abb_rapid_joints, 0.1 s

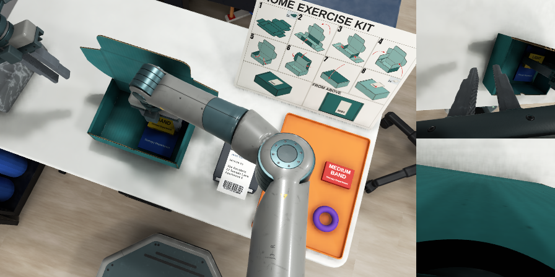R joints 78 -3 -98 74 -100 80 -101, 584 135 768, -1 0 -100, 0 -100 0, 78. L joints 75 68 -78 94 107 -79 48, 578 402 901, 0 -42 -91, 42 -82 38, 26. Torso joints 673. Base. Camera 317 -93 1767, 25 9 -96, 33 -94 0
T_ROB_R: MoveAbsJ [77.8,-3.1,-98.0,74.0,-99.7,79.8,-101.2], vmax, fine, tool0;
T_ROB_R: g_MoveTo 77.7;
T_ROB_L: MoveAbsJ [75.4,68.0,-77.7,94.1,107.1,-78.5,48.0], vmax, fine, tool0;
T_ROB_L: g_MoveTo 26.4;
Set_torso [673.3];
Set_base [0.0,0.0,0.0];

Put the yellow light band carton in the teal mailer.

T_ROB_R: MoveAbsJ [77.7,-2.9,-98.1,74.2,-99.9,79.7,-101.1], vmax, fine, tool0;
T_ROB_R: g_MoveTo 65.2;
Set_base [0.0,0.1,0.0];
